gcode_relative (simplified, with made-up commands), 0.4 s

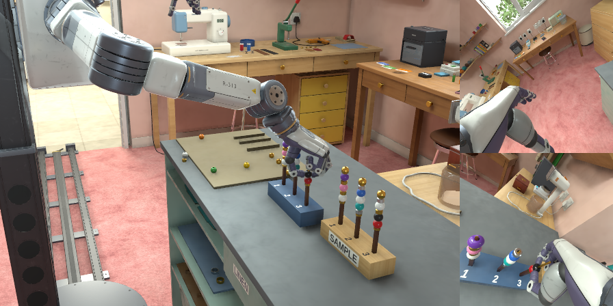R 519 -536 108, 0 0 -100, 95 -30 0, 5, tips 19 33 106, 18 60 108, 7 45 64, -10 42 58, -22 41 52. L 500 375 385, 0 0 -100, -96 -29 0, 96, tips 15 12 123, 21 -106 124, 4 -106 125, -13 -107 122, -28 -104 102. Base. Camera -22 -1452 591, 33 87 -37, 93 -36 0

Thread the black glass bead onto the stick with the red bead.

T1 G91 G1 X0.0 Y0.0 Z0.0 A0.0 B0.0 C0.0 S15.6
T1 M100 (thumb) -1.2 -9.9 1.5
T1 M100 (index) -1.3 11.0 0.4
T1 M100 (middle) 0.0 -0.5 1.6
T1 M100 (ring) 0.1 -0.2 2.3
T1 M100 (little) -0.4 0.0 2.0
